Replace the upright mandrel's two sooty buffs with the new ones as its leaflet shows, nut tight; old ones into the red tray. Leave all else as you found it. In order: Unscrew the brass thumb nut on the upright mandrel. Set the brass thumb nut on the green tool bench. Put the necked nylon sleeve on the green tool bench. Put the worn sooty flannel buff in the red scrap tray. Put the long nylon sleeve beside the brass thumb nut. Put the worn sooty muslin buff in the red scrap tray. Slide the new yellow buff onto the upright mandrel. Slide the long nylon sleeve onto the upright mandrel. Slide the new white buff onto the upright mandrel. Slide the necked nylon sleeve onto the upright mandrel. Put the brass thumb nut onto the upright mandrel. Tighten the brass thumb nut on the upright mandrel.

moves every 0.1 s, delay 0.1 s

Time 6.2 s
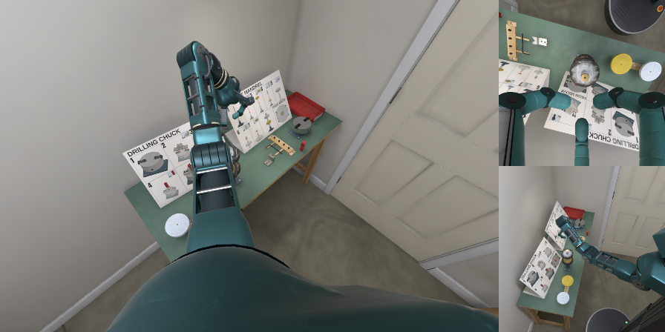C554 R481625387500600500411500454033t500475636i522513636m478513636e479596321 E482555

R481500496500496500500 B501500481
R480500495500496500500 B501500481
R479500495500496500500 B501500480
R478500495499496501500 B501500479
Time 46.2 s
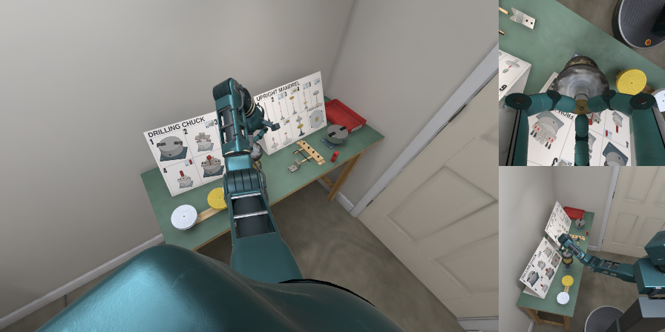C552 R502639385500600500425500434018t500483635i514508636m485509636e498607313 E546552

R500501500500445501500m513493490
R500501500501453501500t500506497i492496495m508495495
R500501500501473500500t500501499i498499499m502499499
R500501500500499500500t500499500i501500500m499500500
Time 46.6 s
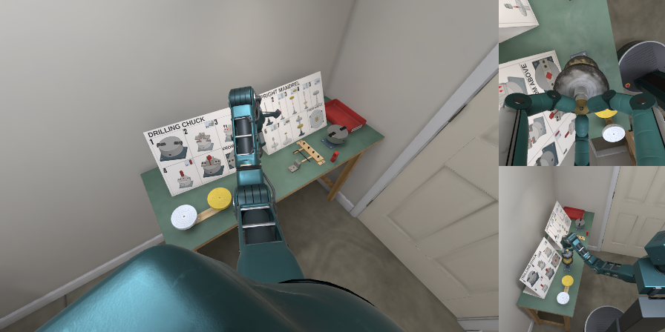C552 R502639385500600500477500403018t500482635i514508636m485509636e503613310 E546552

R499501500500527500500t500498500i502501500m498501500
R499501500500545500500t500497500m498501500
R499501500500553500500t500497500i503502500m497502500
R500500500500554500500t500496500i503502500m497502500
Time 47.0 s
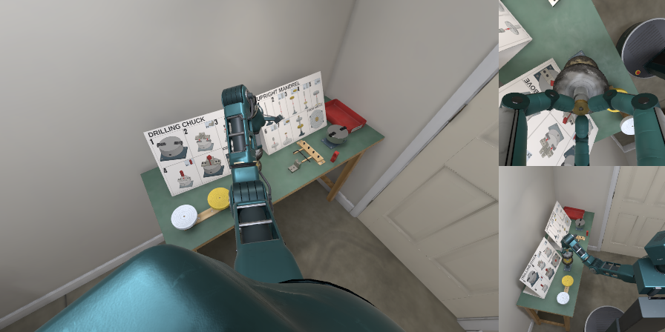C552 R502640384500600500431499428023t500479635i516509636m483510636e499609312 E546552

R500499500500554500500t500498500i504502500
R500499501500552499500t500505501i496498500m504498500
R500499501500547499500t500505501i496498500m504498500
R500499501500540500500t500505501m504498500
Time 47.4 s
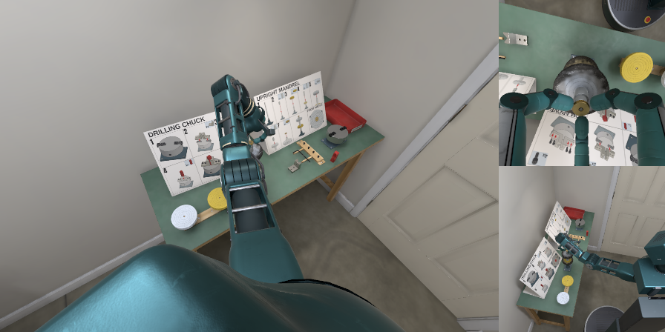C552 R502640385500600500400500493021t500481636i516509636m483510636e495594320 E546552

R501499500500524500500t500499500i497498500m504498500
R500500499500507500500t500508494i488493491m512493491
R500501499500486500500t500507495i490494493m509495493
R500501499500469500500t500504498i494496496m506497496
